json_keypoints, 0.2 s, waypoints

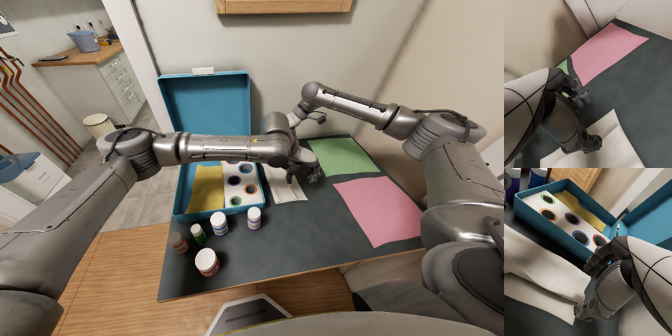R 655 -247 88, 0 0 -100, 3 100 0, 59, tips 12 13 134, 25 89 135, 7 89 135, -11 89 132. L 472 -261 88, 0 0 -100, 3 100 0, 59, tips 13 -14 134, 25 -88 135, 7 -89 135, -12 -89 131. Base. Head -12 46. Camera 135 -19 542, 68 -14 -72, -20 -98 0
{"right": {"points": [654.8, -247.3, 208.5, 653.3, -287.0, 88.6, 656.0, -208.0, 88.4], "thumb": [12.5, 13.3, 134.0], "index": [25.1, 88.5, 135.0], "middle": [6.7, 88.5, 135.0], "ring": [-11.3, 89.0, 131.5]}, "left": {"points": [472.3, -261.9, 207.7, 473.1, -222.1, 87.9, 470.5, -300.7, 87.6], "thumb": [12.5, -13.6, 133.7], "index": [25.0, -88.4, 135.4], "middle": [6.7, -88.5, 135.1], "ring": [-11.5, -88.9, 131.2]}, "base": [0.0, 0.0, 0.000], "head": [-0.202, 0.799]}

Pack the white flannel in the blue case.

{"right": {"points": [654.8, -248.2, 207.9, 653.5, -286.4, 87.5, 656.0, -207.2, 88.4], "thumb": [12.9, 13.0, 134.0], "index": [25.1, 88.7, 135.1], "middle": [6.6, 88.6, 135.0], "ring": [-11.3, 89.2, 131.5]}, "left": {"points": [470.7, -261.7, 206.9, 472.5, -222.2, 87.3, 469.9, -298.9, 86.5], "thumb": [14.5, -23.6, 134.2], "index": [25.0, -96.4, 135.4], "middle": [6.7, -96.5, 135.1], "ring": [-11.5, -97.4, 131.2]}, "base": [-0.3, -0.1, 0.000]}
